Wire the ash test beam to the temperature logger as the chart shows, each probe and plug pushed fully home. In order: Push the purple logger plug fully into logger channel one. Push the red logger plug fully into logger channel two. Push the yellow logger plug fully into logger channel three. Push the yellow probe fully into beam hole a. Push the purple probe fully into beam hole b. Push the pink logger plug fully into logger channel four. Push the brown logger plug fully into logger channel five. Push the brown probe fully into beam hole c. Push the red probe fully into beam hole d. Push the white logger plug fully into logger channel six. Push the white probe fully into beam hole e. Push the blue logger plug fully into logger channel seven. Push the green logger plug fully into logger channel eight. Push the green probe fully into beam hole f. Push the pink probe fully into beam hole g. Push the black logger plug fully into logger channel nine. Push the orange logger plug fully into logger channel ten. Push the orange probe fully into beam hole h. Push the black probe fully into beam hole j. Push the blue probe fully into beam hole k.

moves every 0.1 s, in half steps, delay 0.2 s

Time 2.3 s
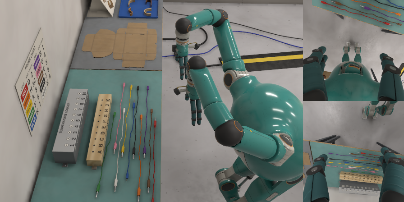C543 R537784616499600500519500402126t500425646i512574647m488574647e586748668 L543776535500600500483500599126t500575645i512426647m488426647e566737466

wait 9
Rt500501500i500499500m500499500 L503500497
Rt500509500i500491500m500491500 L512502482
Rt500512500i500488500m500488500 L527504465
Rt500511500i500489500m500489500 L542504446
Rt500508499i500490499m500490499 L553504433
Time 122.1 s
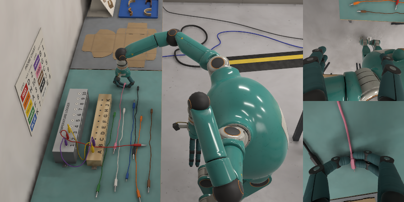C543 R461860666500600500404500527004t500487628i512506629m488510630e532779673 L540773481500600501505499600126t500575645i512426647m488426647e560752419

Rt500511494i500491495m500491496
R500500500t500512494m500490496
R499492498t500512493i500490494m500490495
R499478496500500502500
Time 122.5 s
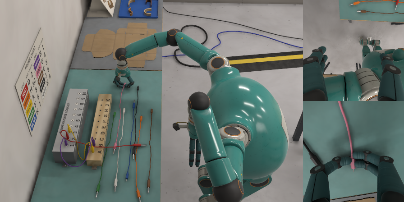C543 R461860666500600500404500527003t500488628i512506630m488509630e532779673 L540773480500600501505499600126t500575645i512426647m488426647e560752419

R497454489497500505500
R496430481494498509500t500513492i500489494m500488494
R501406471490498516500e534450521
R510390465485498521500t500514491i500488493m500488493
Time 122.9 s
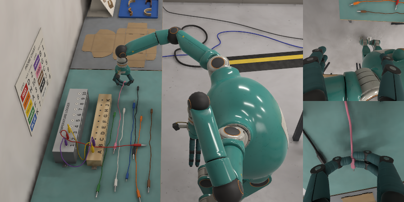C543 R460850664496600498403497526003t500488629i512506630m488509630e535775674 L540773481500600501505499600126t500575645i512426647m488426647e560752419

R524384462480496524500
R534384461477496527500t500515490i500487492m500487492
R540384460474498529500
R543384457474498529500t500516489i500486491m500486492
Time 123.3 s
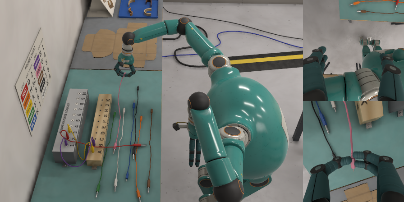C543 R464826656478596485405482525002t500488629i512506631m488509630e550764682 L540773481500600501505499600126t500575645i512426647m488426647e560752419

R545390451474498529500
R545396443473496528500t500517488i500485490m500485491
R547402435473494528500
R547406427473492528500
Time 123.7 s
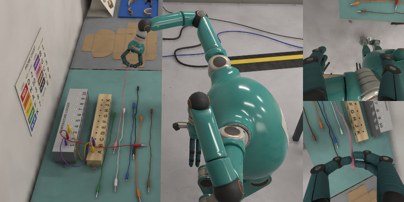C543 R474801644458585467410466528002t500488629i512506631m488508630e569758686 L540773481500600501505499600126t500575645i512426647m488426647e560752419

R546410421471490528500t500519487i500484489m500484490
R545412416471488526500e551500502
R545414416473488526500e543504502
R545414416473486528500t500520485i500483488m500483489e537504501
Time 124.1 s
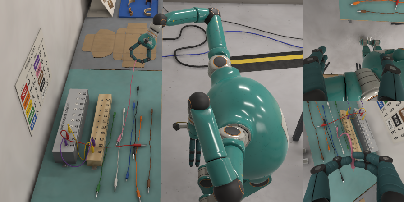C543 R483781627445566449417453530002t500488629i512506631m488508630e583756687 L540773481500600501505499600126t500575645i512426647m488426647e560752419

R547414417474484529500e529504501
R547416417477484527500
R545418414477482527500
R546424412479480528500
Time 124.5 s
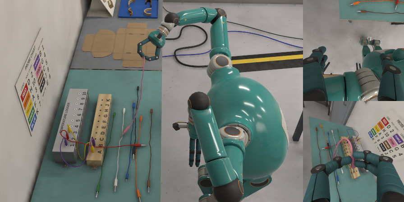C543 R493762608439543433425442531002t500488629i512506631m488508631e589757687 L540773481500600501505499600126t500575645i512426647m488426647e560752419

R544434412482478524500
R537452414483480519500
R518486426484484506500
R495524445485490494500
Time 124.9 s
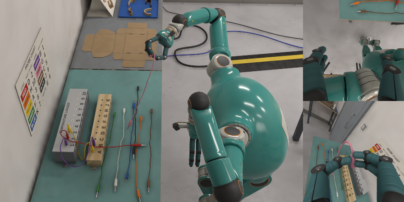C543 R503747589444523420431433529002t500488629i512506631m488509631e585756687 L540773481500600501505499600126t500575645i512426647m488426647e560752419

R465560465484498482500
R444586478482502473500
R430598485483506469500
R420602489483510469500
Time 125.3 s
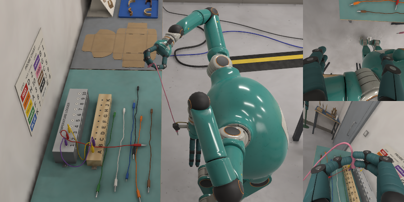C543 R497758580449518416423446534002t500488629i512506631m488509631e574755686 L540773481500600501505499600126t500575645i512426647m488426647e560752419

R416600490482512471500
R414600491482514473500
R412598491481516477500
R409596492482518479500
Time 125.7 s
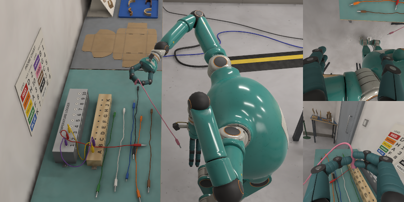C543 R478780577447518417417469547002t500488629i512506631m488509631e556760683 L540773481500600501505499600126t500575645i512426647m488426647e560752419

R406590496483520484500
R402582499484524490500
R393572501485526494500
R386562503484528496500
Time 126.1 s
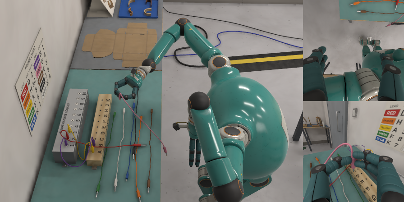C543 R458799576437514423422486561002t500488629i512506631m488509631e539769676 L540773481500600501505499600126t500575645i512426647m488426647e560752419

R384556505486530499500
R384552503487532503500
R390546494489530503500
R399542484491528504500
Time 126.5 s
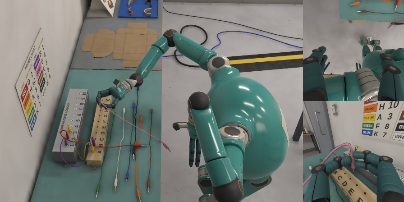C543 R432812577423506437436495577002t500488629i512506631m488509631e524780665 L540773481500600501505499600126t500575645i512426647m488426647e560752419

R410534474493524502500
R418532466493518502500
R430524467495512503500
R444520470
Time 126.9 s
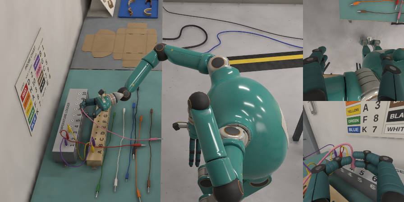C543 R412821572413501450450499587002t500488629i512506631m488509631e513791649 L540773481500600501505499600126t500575645i512426647m488426647e560752419

R458514477
R473512485500502500500
R485504494
R494500499
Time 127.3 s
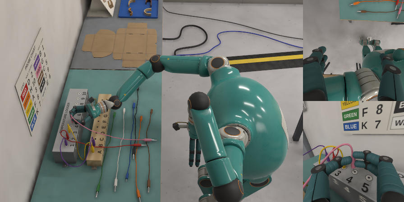C543 R403825567412500453453500588002t500488629i512506631m488509631e509797638 L540773481500600501505499600126t500575645i512426647m488426647e560752419

hold
hold
hold
hold
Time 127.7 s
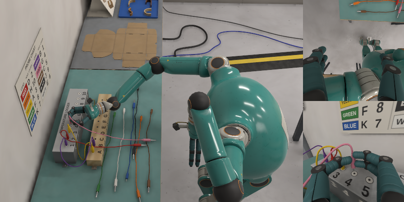C543 R402825567412500453453500588002t500488629i512506631m488509631e509798637 L540773481500600501505499600126t500575645i512426647m488426647e560752419

hold
hold
R498502500
R498504500498500501500
